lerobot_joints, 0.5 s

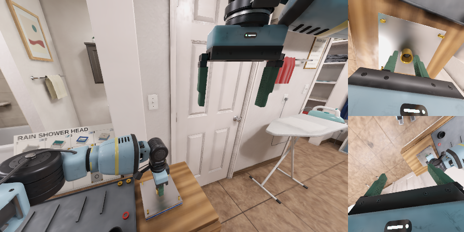R joints 155 21 -87 76 -52 115 -115, 419 -106 487, 0 0 -100, 0 100 0, 110. L joints 110 19 -99 81 90 -81 -3, 544 80 57, 1 0 -100, 91 42 1, 42. Torso joints 450. Base. Camera 181 3 543, 93 3 -36, 3 -100 0
{"right_j1.pos": 154.6, "right_j2.pos": 20.8, "right_j3.pos": -87.2, "right_j4.pos": 76.1, "right_j5.pos": -52.3, "right_j6.pos": 114.9, "right_j7.pos": -115.0, "right_grip.pos": 100, "left_j1.pos": 110.0, "left_j2.pos": 19.3, "left_j3.pos": -98.7, "left_j4.pos": 81.2, "left_j5.pos": 89.7, "left_j6.pos": -80.7, "left_j7.pos": -3.0, "left_grip.pos": 38, "t1.pos": 449.8, "forward.pos": 0.0, "left.pos": 0.0, "turn_left.pos": 0.0}

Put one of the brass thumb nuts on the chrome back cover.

{"right_j1.pos": 154.9, "right_j2.pos": 20.7, "right_j3.pos": -87.1, "right_j4.pos": 75.9, "right_j5.pos": -52.2, "right_j6.pos": 115.1, "right_j7.pos": -115.0, "right_grip.pos": 100, "left_j1.pos": 113.3, "left_j2.pos": 30.1, "left_j3.pos": -98.5, "left_j4.pos": 87.1, "left_j5.pos": 89.0, "left_j6.pos": -80.1, "left_j7.pos": 23.6, "left_grip.pos": 29, "t1.pos": 448.6, "forward.pos": 0.0, "left.pos": 0.0, "turn_left.pos": 0.0}
